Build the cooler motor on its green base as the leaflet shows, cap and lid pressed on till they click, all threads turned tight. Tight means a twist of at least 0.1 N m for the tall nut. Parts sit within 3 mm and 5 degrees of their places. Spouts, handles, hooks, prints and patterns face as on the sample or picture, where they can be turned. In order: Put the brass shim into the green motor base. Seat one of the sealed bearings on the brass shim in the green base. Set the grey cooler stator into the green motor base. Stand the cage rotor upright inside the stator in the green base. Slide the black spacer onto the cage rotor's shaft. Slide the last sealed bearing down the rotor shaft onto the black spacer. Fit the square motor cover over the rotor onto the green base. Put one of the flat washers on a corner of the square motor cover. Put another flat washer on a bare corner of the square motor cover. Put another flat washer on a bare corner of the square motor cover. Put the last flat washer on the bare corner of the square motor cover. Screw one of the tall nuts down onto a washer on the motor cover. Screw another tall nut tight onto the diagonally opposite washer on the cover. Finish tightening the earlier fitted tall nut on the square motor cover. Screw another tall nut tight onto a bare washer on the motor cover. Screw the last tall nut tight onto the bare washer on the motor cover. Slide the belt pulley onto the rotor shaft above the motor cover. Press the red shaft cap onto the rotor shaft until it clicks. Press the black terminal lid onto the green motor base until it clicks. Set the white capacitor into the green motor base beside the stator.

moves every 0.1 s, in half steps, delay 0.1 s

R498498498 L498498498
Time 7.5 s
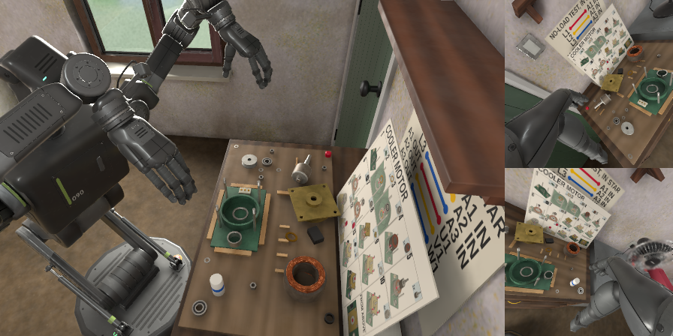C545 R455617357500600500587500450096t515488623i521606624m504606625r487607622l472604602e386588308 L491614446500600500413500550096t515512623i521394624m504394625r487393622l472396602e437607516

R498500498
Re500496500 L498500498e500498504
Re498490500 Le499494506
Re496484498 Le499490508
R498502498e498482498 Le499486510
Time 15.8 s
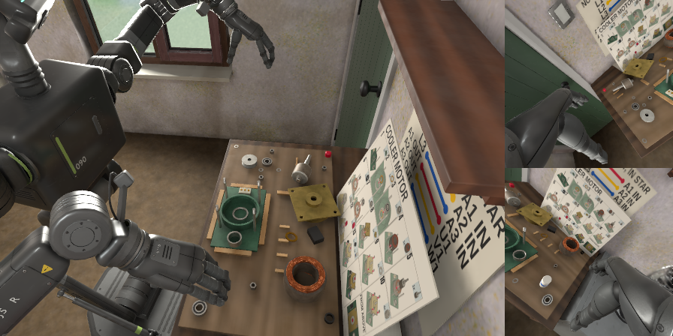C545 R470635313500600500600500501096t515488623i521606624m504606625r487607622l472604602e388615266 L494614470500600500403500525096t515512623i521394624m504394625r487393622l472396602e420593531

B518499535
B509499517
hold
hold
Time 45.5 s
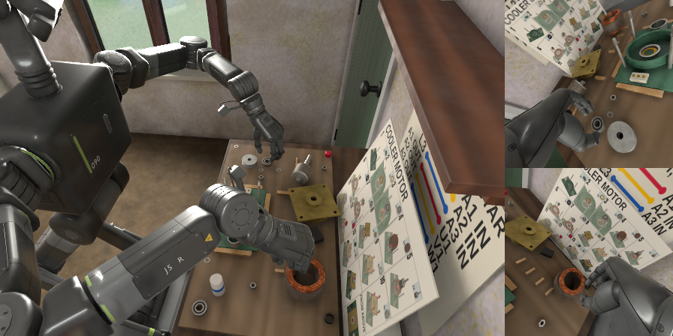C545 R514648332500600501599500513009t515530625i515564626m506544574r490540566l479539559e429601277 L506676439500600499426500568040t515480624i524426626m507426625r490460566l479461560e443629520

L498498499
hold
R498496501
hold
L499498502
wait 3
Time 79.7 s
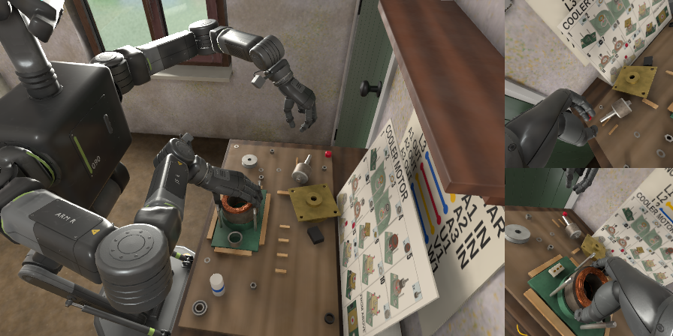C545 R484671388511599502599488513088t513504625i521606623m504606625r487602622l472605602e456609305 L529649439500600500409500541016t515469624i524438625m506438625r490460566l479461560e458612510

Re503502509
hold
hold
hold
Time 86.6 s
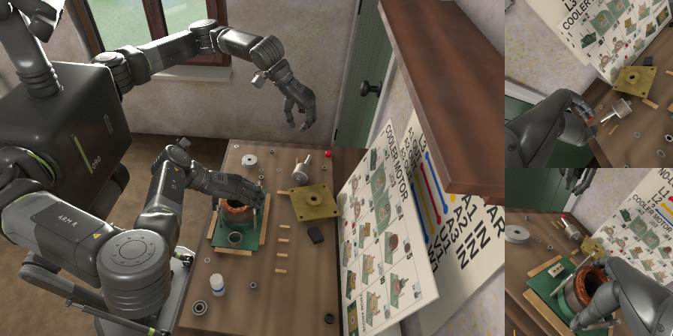C545 R484672388517599504598483512096t515488623i521612620m504613622r487603622l472601604e455611305 L529648439500600500409500541016t515469624i524438625m506438625r490460566l479461560e458612510

Rt500505501r500501500
Rt500506501l500498501
Rl500498501
Rt499504500l500498501
Rt499503500l500497501
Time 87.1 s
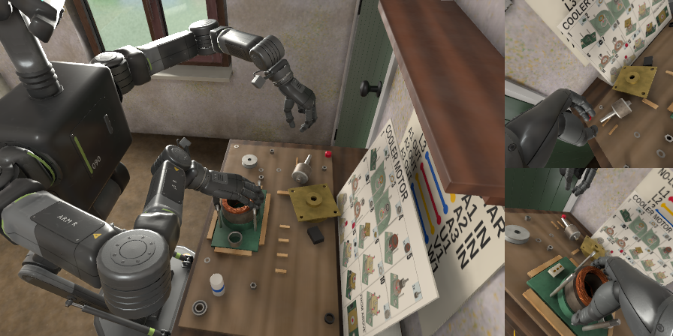C545 R484672388517599504598483513096t516496625i521612620m504613622r487603621l472597606e455611305 L529648439500600500409500541016t515469624i524438625m506438625r490460566l479461560e458612510

Rt500503500l500496502
R499496498499500504500t500503500
R501492498498500508500l500496502
R502488501497500510500t500502500l500492501
R502486501497500510500t500509501i499495502m500496501r500504500l500513494
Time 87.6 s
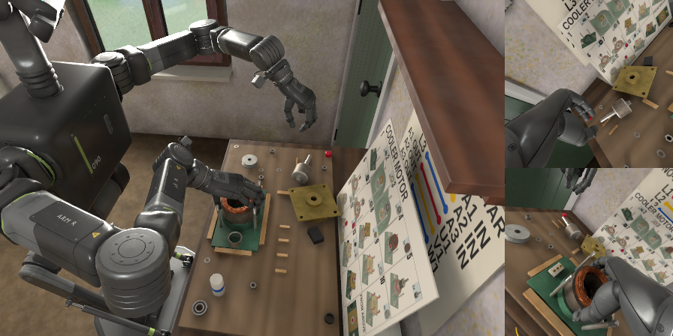C545 R484672388513599503598487513096t515500625i521612620m504613622r487603621l472591608e455610305 L529649439500600500409500541016t515469624i524438625m506438625r490460566l479461560e458612510

R501486498t501531499i499485505m500491502
R501484498t503551492i499475505m500485502
R502484499t503552489i499476504m500487501r500499500
R502482499t503551488i499475504m500486502r501492502
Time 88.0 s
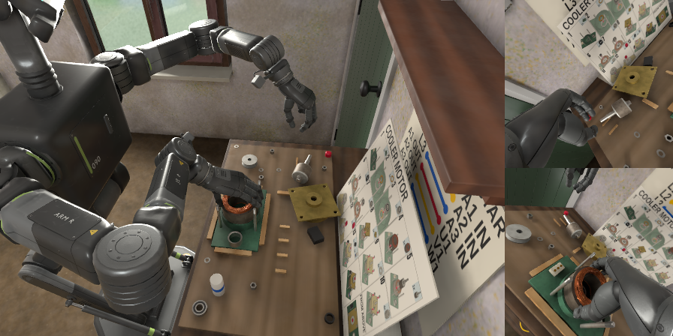C545 R483670388509600502599491513088t516505625i521607622m504608623r487607621l472604602e455608305 L529649439500600500409500541016t515469624i524438625m506438625r490460566l479461560e458612510

R503480497t504560479i499462504m501473502l500497502
Rm501472501r501493502l500492504
R502480499i499461503l500489505
Rm500474500r500496501
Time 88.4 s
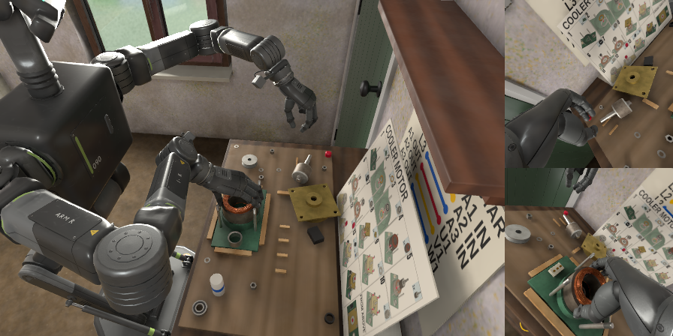C545 R484670388508600502599491513087t516504625i522605623m504606624r488603623l472599605e455608305 L529649439500600500409500541016t515469624i524438625m506438625r490460566l479461560e458612510

hold
hold
hold
R498484499i499465502r501496500
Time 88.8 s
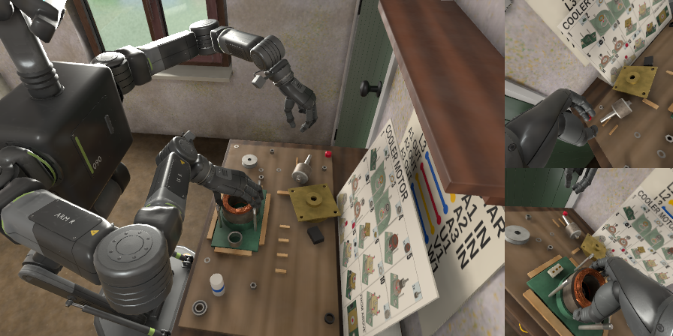C545 R484670387509600502599491513087t516503624i521603624m504605625r487602623l472594607e455608305 L529649439500600500409500541016t515469624i524438625m506438625r490460566l479461560e458612510

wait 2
R498482499498500499500r501495501
R499480502495500503500
R499480502495500503500
R499480502496500501500
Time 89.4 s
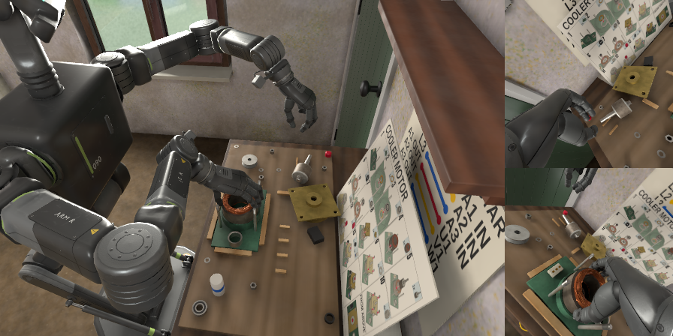C545 R484669388507600500599493513087t516502625i521603624m504605625r487601623l472594607e456607306 L529649439500600500409500541016t515469624i524438625m506438625r490460566l479461560e458612510

hold
R498480501498498499500
hold
hold
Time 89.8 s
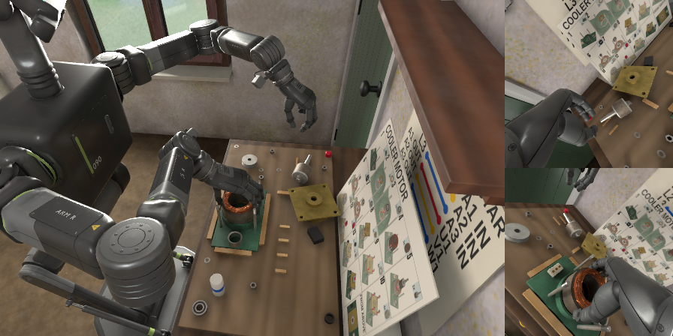C545 R485669388506600498599495513087t516502625i522603624m504605625r487601623l472594607e456606307 L529649439500600500409500541016t515469624i524438625m506438625r490460566l479461560e458612510

R498484499
hold
hold
R498488499498500501500
R500490500496500501500
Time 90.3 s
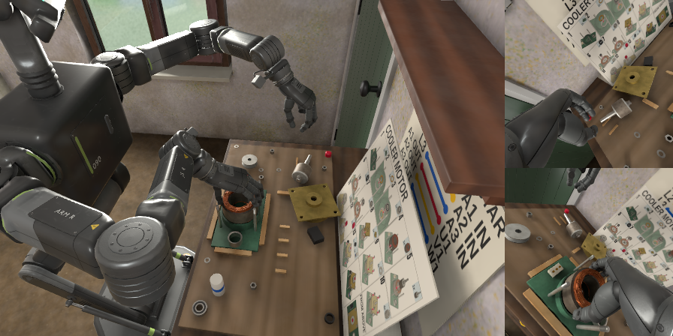C545 R484668388505600498599495514087t516502625i522603624m504605625r487601623l472594607e456606307 L529649439500600500409500541016t515469624i524438625m506438625r490460566l479461560e458612510

R500492500496500501500
R498494499
R498496499
hold
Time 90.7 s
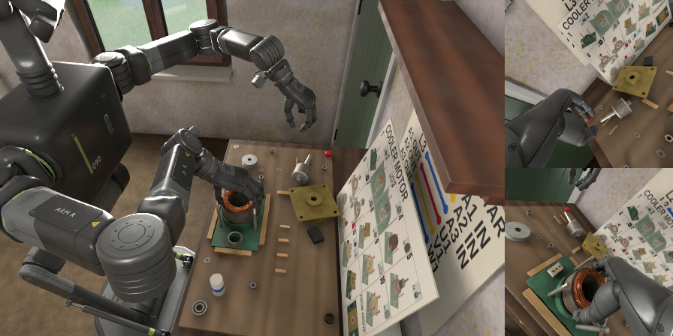C545 R485668388504600496599496514087t516502625i521603624m504605625r487601623l472594607e457606308 L529648439500600500409500541016t515469624i524438625m506438625r490460566l479461560e458612510

hold
R497494497498500499500
hold
R497496497e500492500
R497498497e500492500
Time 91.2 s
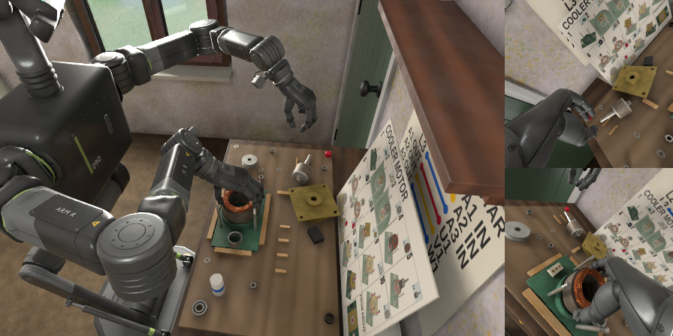C545 R485668388504600495599496513087t516502624i522603624m504605625r487601623l472594607e457606308 L529649439500600500409500541016t515469624i524438625m506438625r490460566l479461560e458612510

R497500497
hold
hold
R497500495
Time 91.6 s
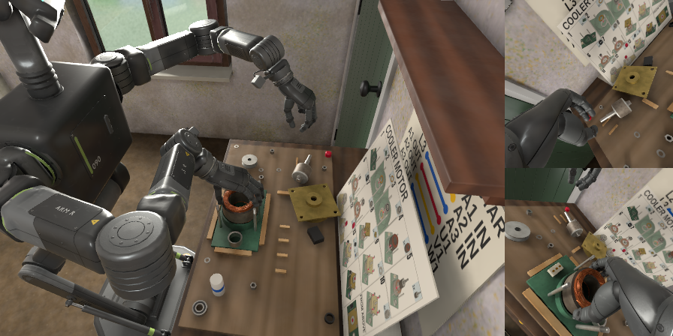C545 R485669388504600495599496513087t516503625i522603624m504605625r487601623l472594607e457605309 L529649439500600500409500541016t515469624i524438625m506438625r490460566l479461560e458612510

R499500496
hold
R498498499
hold
hold
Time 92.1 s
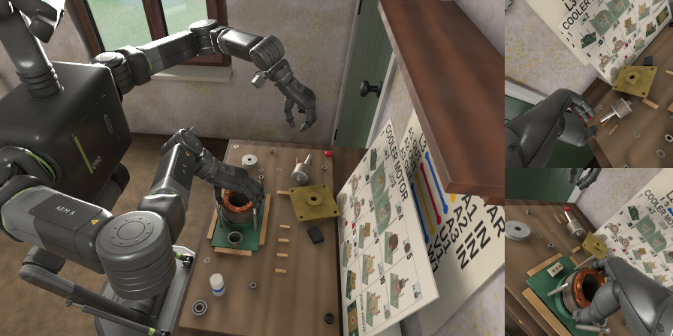C545 R485669388504600495599496514087t516502625i522603624m504605625r487601623l472594607e457605308 L529649439500600500409500541016t515469624i524438625m506438625r490460566l479461560e458612510

R496498499
hold
R495500496
R497500497
hold
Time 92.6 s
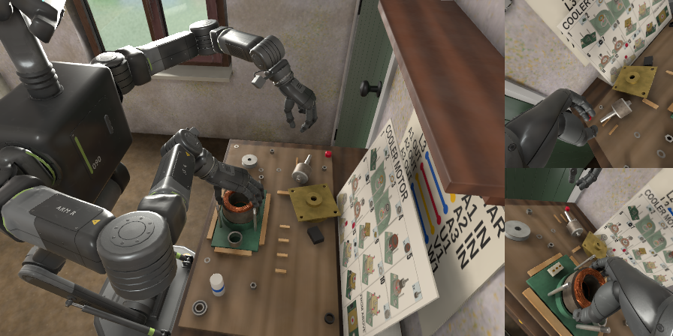C545 R485669388504600495599496513087t516503624i522603624m504605625r487602623l472594607e457605309 L529649439500600500409500541016t515469624i524438625m506438625r490460566l479461560e458612510

R499500498
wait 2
R497494497
R497490497
R497486497
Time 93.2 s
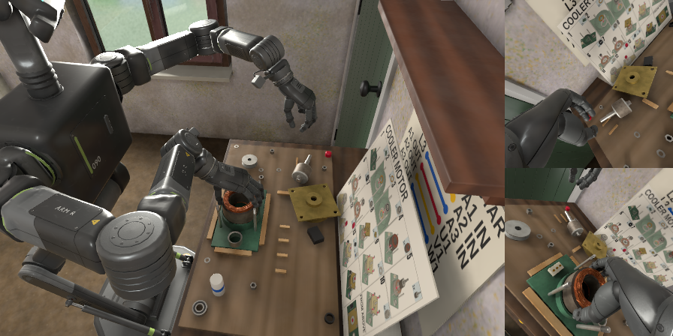C545 R485669388504600495599496513087t516503625i522603624m504605625r487602623l472594607e457605309 L529649439500600500409500541016t515469624i524438625m506438625r490460566l479461560e458612510

hold
hold
R496488499
R496492499
R496494499
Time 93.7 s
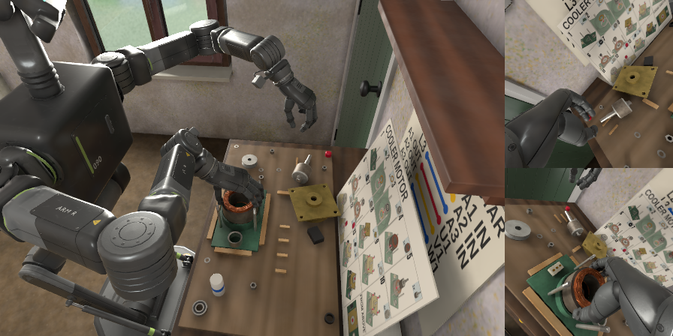C545 R485669388504600495599497514087t517503625i522603624m504605625r487602623l472594607e457605308 L529649439500600500409500541016t515469624i524438625m506438625r490460566l479461560e458612510

R497496497
R499498498
R499500498
hold
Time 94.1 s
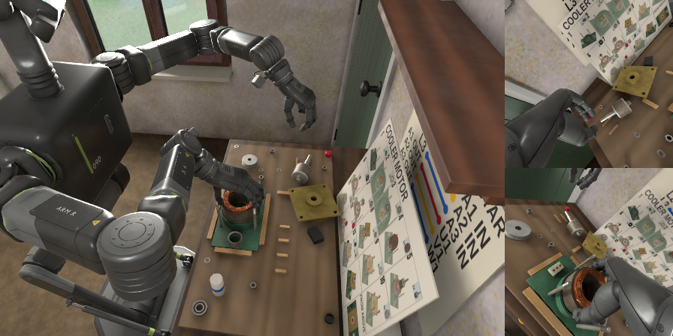C545 R485669388505600495599496514087t517503624i522604624m504605625r487602623l472594607e457605308 L529648439500600500409500541016t515469624i524438625m506438625r490460566l479461560e458612510

R497502497
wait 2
R499504498
R499506498
R499508498
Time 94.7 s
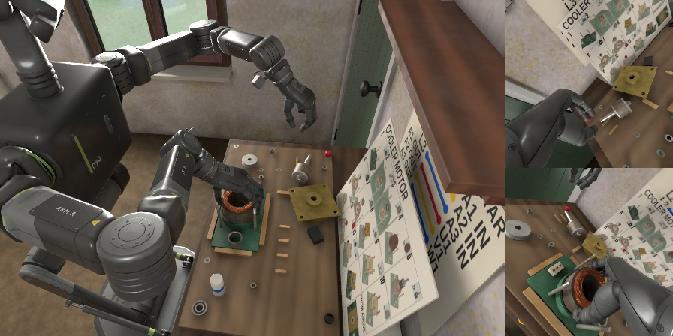C545 R484669388505600495599496514087t516503624i522604624m504605625r487602623l472594607e457606308 L529649439500600500409500541016t515469624i524438625m506438625r490460566l479461560e458612510

R497510497
R497512497
R497512497
R499510498
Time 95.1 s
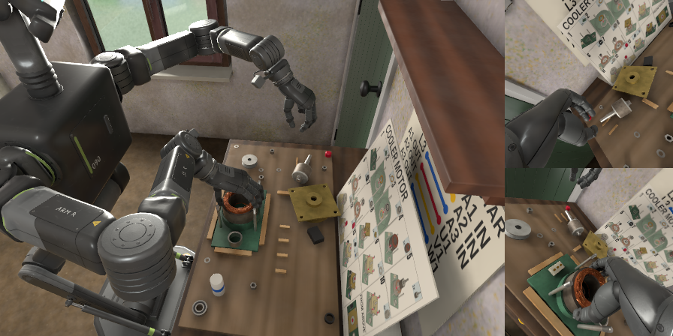C545 R484670388505600495599496513087t516503625i522604624m504605625r487602623l472594607e457607309 L529649439500600500409500541016t515469624i524438625m506438625r490460566l479461560e458612510

R497510497
hold
hold
R497506497t503548490i499473503m500481501r500496501l501499501
R497504497t501517500i500491502m500494501r500499500l500500501
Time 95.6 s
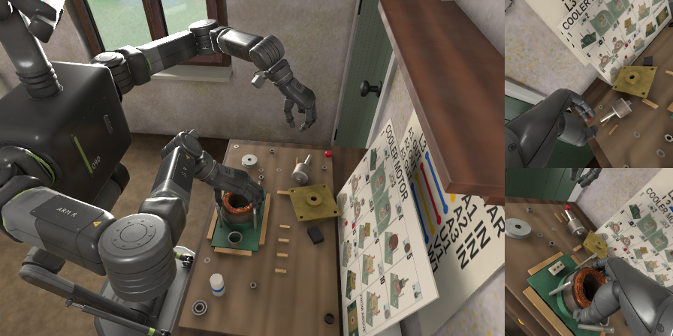C545 R485671388505600495599496513087t516503624i522604624m504605624r487602623l472594607e457607309 L529649439500600500409500541016t515469624i524438625m506438625r490460566l479461560e458612510

R497502497t500499500i500501500m500501500r500501500
R497500497t500499500i500501500r500502500l500502499
R496498499t500499500i500502500m500502500r500502500
R496494499t500499500i500501500m500502499r500503499l500505498
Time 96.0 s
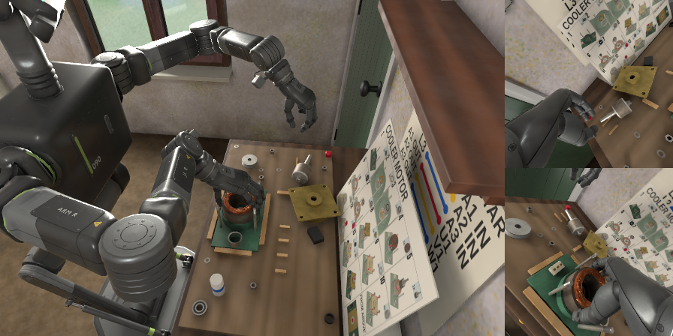C545 R485671388504600495599496513092t516500624i522606623m504607624r487604623l473593608e457607309 L529649439500600500409500541016t515469624i524438625m506438625r490460566l479461560e458612510

R496480499t499494500i500503499m500505497r500506497l499507497
R498464499t499485498i499507497m500509495r500512493l499512494e497472497
R498452499t499483495i499509495m500512493r501510494l500511493
R498452499i499505497m500507496r501510494
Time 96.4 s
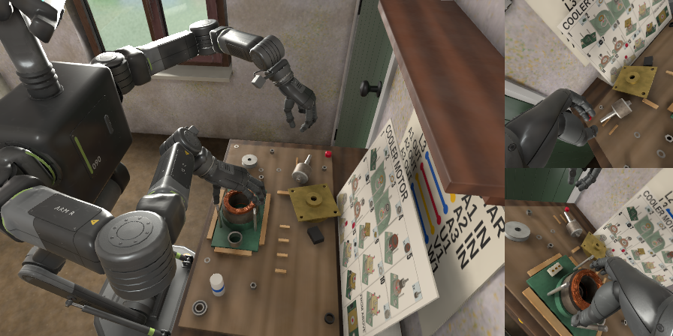C545 R485666388505600495599496513096t515490623i521612622m504614621r487612618l472602604e457605308 L529648439500600500409500541016t515469624i524438625m506438625r490460566l479461560e458612510

R497470497i500500499m500502499r500505497
R499488498i500498501m500497502r500501500
Ri500498501m500496503r500498502l499504497
Rm500495503r500496503
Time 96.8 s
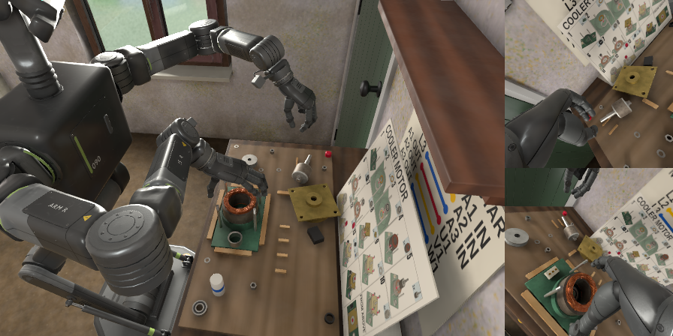C545 R484661388505600495599496513096t515482619i521613620m504617619r487619615l473605602e456601308 L529649439500600500409500541016t515469624i524438625m506438625r490460566l479461560e458612510

Rr500495503
hold
Rr500498501
Lt500505501i500494502m500503497
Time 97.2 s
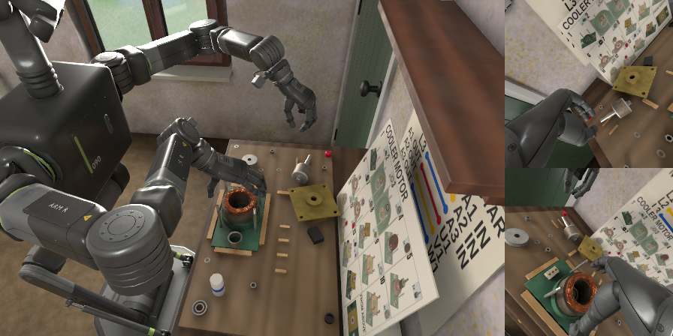C545 R484662388505600495599496513096t515481619i521613620m504613621r488613618l473605601e456601308 L529649439500600500409500541016t515469624i524438625m506438625r490460566l479461560e458612510

Lt499518502i498479503m499514485
Lt499532501i496466501m499518468
Lt500537498i493465497m500512459
Lt501528497i494476496m501506468
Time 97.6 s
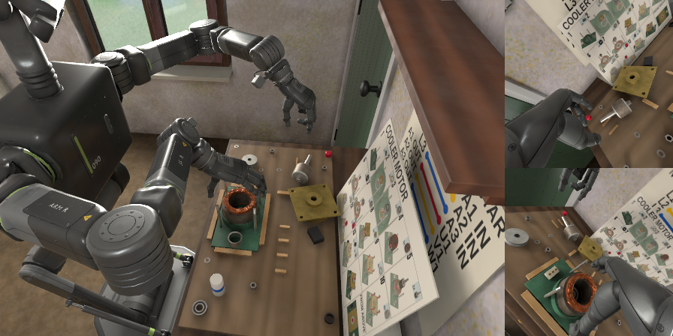C545 R484662388505600495599496513096t515481619i521613620m504613621r488613618l473605601e456601308 L529649439500600500409500541043t514491626i521411628m505455602r490460566l479461560e458612510

Li495489497m501501484
Lm501501494
Lm500499495
R499494498 Lt500498501i500502501
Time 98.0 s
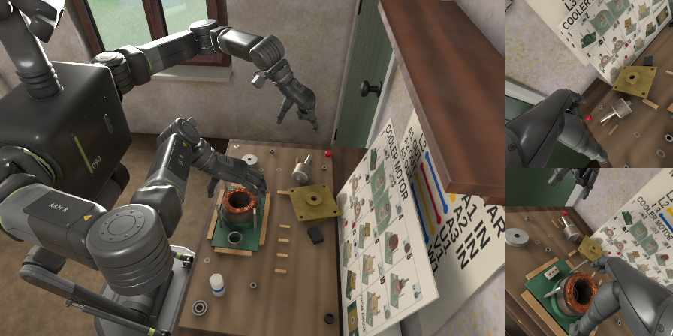C545 R484662388505600495599496513096t515481619i521613620m504613621r488613618l473605601e456601308 L529649439500600500409500541071t515512623i515395624m506457577r490460566l479461560e458612510

R501476490500502500500 L499494498t500492501i500508501
R507456477502506501500 L501494498t500487501i500511501
R520452445502514501500 L503500497t500487501i500512501
R531460415502522501500e461482443 L505510497i500507499
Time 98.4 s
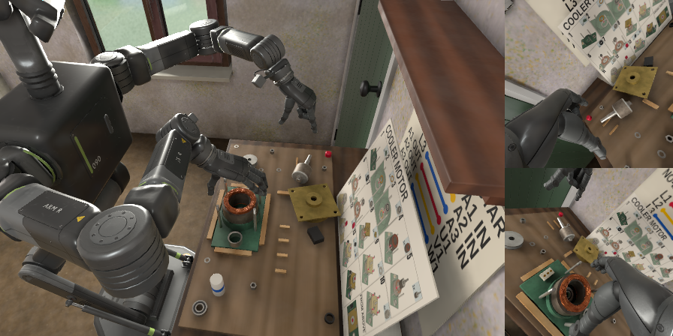C545 R486656385504600495599496511096t515481619i521613620m504613621r488613618l473605601e455599306 L529648439500600500409500541058t515504624i515405626m506456574r490460566l479461560e458611510

R540470393502526501500e452488430 L507518496t500496499i500509491
R543474390504528501500e449494431 L507522496t500499497i500510485
R542476393503528503500e452498438 L509526496t500496494i501511483
R542474393502528501500e455496449 L511530497t500490487i501509490
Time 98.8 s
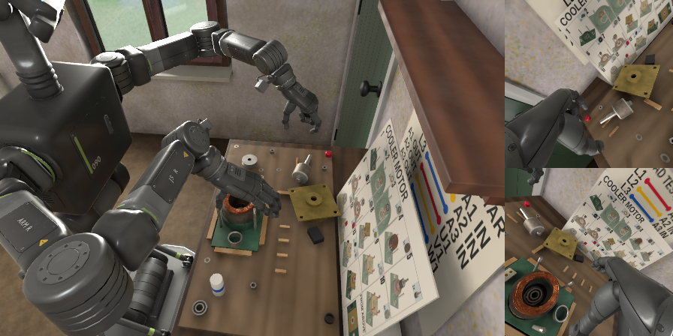C545 R494651365503600497600497493096t515481619i521613620m504613621r488613618l473605601e446596293 L531652438500600500409500541044t516496624i515419615m506456574r490460566l479461560e459613509

R542476392502528501500 L511532497t500489484i501510496
R540478391502528501500 L511532497t500490487i501510499
R540476391502528501500 L511532497t501490493i501506499
R542476393502528501500 L513532498t501491498i501505500
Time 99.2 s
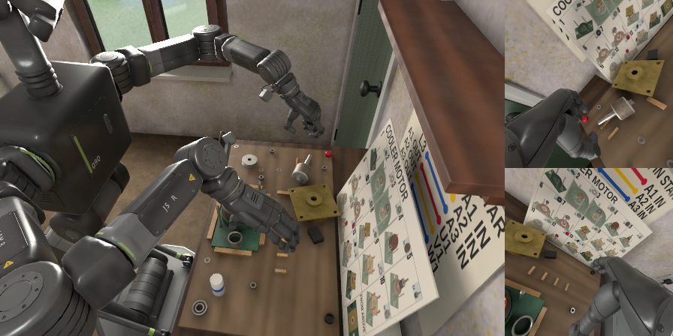C545 R502647346501600498597498476096t515481619i521613620m504613621r488613618l473605601e437597284 L533658438500600500409500542026t516484609i517429608m506456574r490460566l479461560e460615508

R541480395502526501500e475500480 L513530498t501493500i500501500
R540488399502526501500e478500483 L511532499t500496498i501507497m500500499r500499499l500500499e507508492
R528510425502520499500 L511532499t500503500i500502500m500500501r500499500l501500500
R515532456501512498500 L511528497t500499500m500500501r500500501l501500500
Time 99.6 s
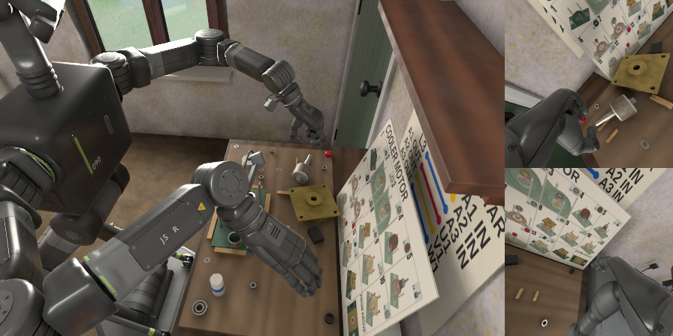C545 R511643323500600500590500456096t515481619i521613620m504613621r488613618l473605601e431597279 L536666438500600500409500542014t517474606i518435606m506456573r490460565l479461559e461618507

R503532482 L511530499t501497500r500500501
L508528500
L506522500t500493497i501507497m500500499r500500499l500500499
R497498503 L502518499t500499500i500499500m501500500r499500500l499500500
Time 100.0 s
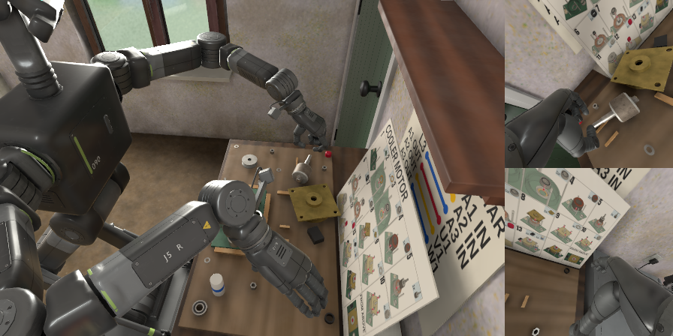C545 R513648319500600500589500454096t515481619i521613620m504613621r488613618l473605601e430600278 L539672437500600500409500541012t518472606i518435608m506457574r490460566l479461560e462620505

L500512500i500499500r499500500
L498508499m500500501r500500501
L498502499l501500500
L498502499l501500500
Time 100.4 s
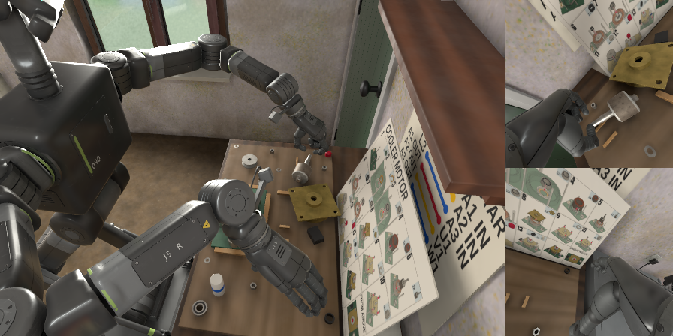C545 R513648319501600500589499454096t515481619i521613620m504613621r488613618l473605601e430600278 L539675437500600500409500541011t517471606i518435607m506457574r490460566l478461560e462621504

hold
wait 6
R499498502
hold
hold
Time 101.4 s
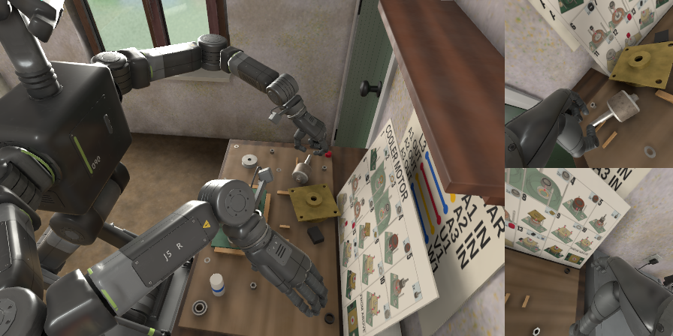C545 R513648320501600500589499454096t515481619i521613620m504613621r488613618l473605601e431600278 L539675437500600500409500541011t517472606i518435607m506457575r490460566l479461560e462622504

hold
L498514499
L500528500500498500500
L498538499
L498532499
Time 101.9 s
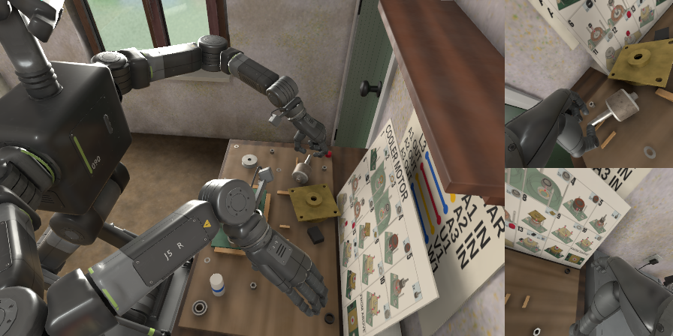C545 R513648320501600500589499454096t515481619i521613620m504613621r488613618l473605601e431600278 L539678437500600500409500541011t517472606i518435607m506457575r490460566l479461560e463623504

L498520499
hold
L498498499
hold
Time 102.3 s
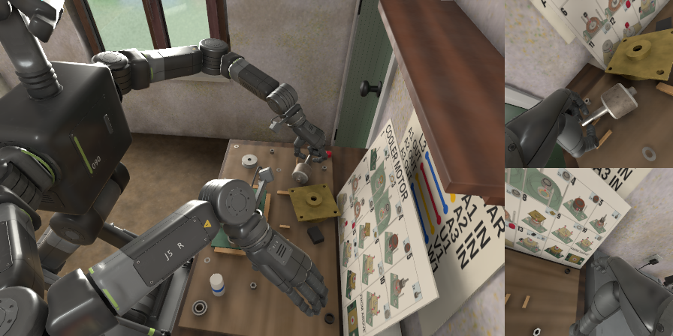C545 R513648320501600500589499454096t515481619i521613620m504613621r488613618l473605601e431600278 L540683437500600500409500541011t517472606i518435607m506457575r490460566l479461560e462625503

hold
Lt500495500i500505500
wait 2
Lt500498500i500505500
Lt500499500i500505500
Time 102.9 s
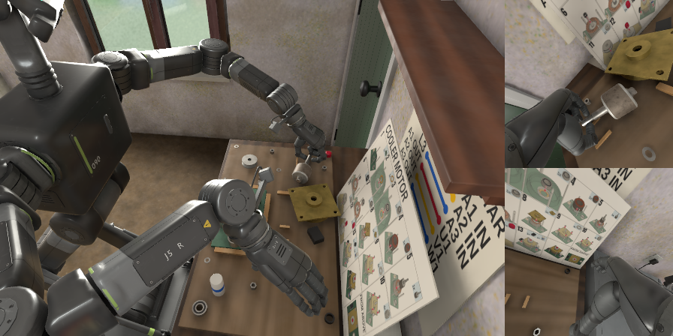C545 R513648320501600500589499454096t515481619i521613620m504613621r488613618l473605601e431600278 L539683437500600500409500541004t517467606i518439608m506457575r490460566l479461560e463625503

Lt500498500i501505500
Lt500497500
Lt500499499i500503499m500500499r500500499
Lt501493496i501508495m500500497r500500497l500500498
Lt502488492i503513491
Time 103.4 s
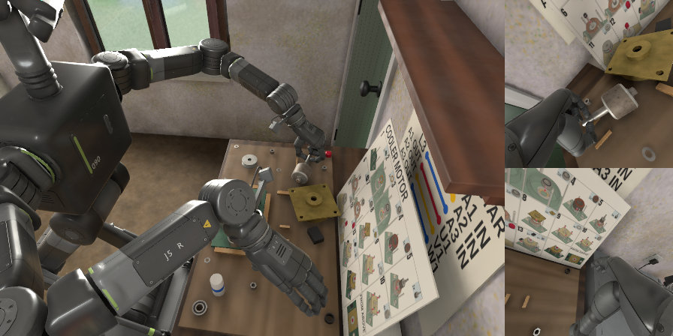C545 R513648320501600500589499454096t515481619i521613620m504613621r488613618l473605601e431600278 L539683437500600500409500541001t517466607i519443608m506457575r490460566l479461560e463625503

Lt502486492i503513491m500500497r500500497l501500497
Lt502485492i503514492m500500497r500500497l501499497
Lm500500497r500500497
Lm500500497r500500497l501500498
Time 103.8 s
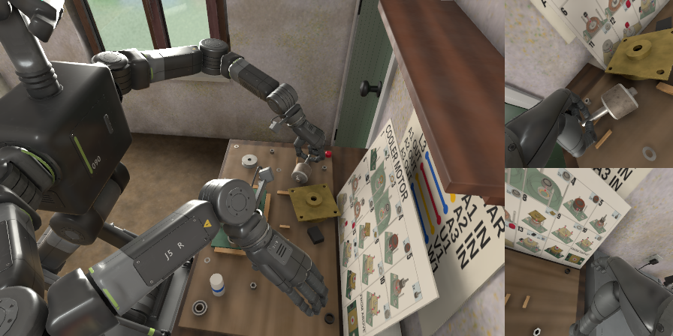C545 R513648320501600500589499454096t515481619i521613620m504613621r488613618l473605601e431600278 L540683437500600500409500541000t518464605i519444608m506457570r490460562l479460556e462625503

L497490497493500502500i503514491m500500497r500500497l500500498
L495478494483500508500
L495466490471500512500m500500497r500499497l500500498
L493460488466500515500
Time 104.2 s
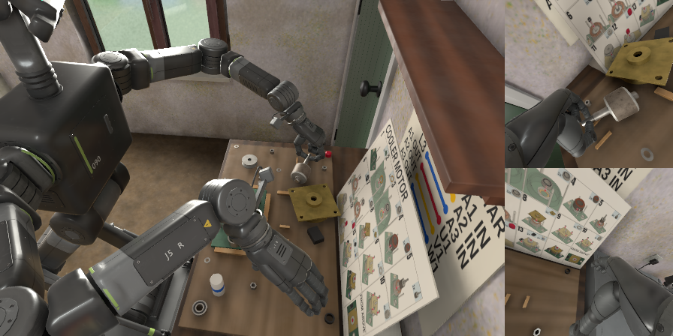C545 R513648320501600500589500454096t515481619i521613620m504613621r488613618l473605601e431600278 L539681437498600495409500541000t518464606i519445608m506457567r490460559l479460554e462625504

L490460485466500515500m500500497l500499498e493494510
L489460480466500515500
L490462478464500515500m500499498r499499499
L488466476464500515500
